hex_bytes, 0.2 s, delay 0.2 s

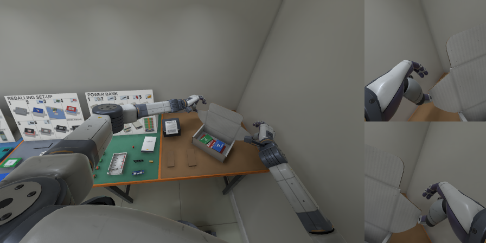R 389 518 423, 2 76 65, 50 -57 66, 55, tips 14 12 125, 24 81 126, 6 82 125, -10 40 66, -22 39 60. L 127 517 626, 61 76 20, -50 57 -65, 54, tips 13 -12 124, 24 -82 126, 6 -82 125, -10 -41 66, -21 -39 60. Base. Camera 691, 0 72 69, 100 0 0

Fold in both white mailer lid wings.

89872F7C38008008006EA80080080080080080080080080080080080080080080088D8C17BE8008008006D9800800800800800800800800800800800800800800800800800800
